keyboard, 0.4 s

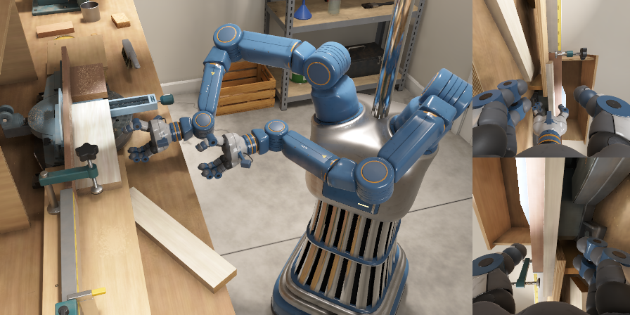R -312 888 1152, -96 7 -28, 7 100 2, 65, tips 0 -45 116, 15 43 117, -15 43 117. L -88 863 1043, -92 7 -38, -7 -100 -3, 60, tips 0 42 116, 15 -40 118, -15 -40 118. Camera 1808, 0 64 77, 100 0 0

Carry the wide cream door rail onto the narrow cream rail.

R> a21 r2 s4 q6 x20 thumb 0 13 0 index 0 -12 0 middle 0 -12 0
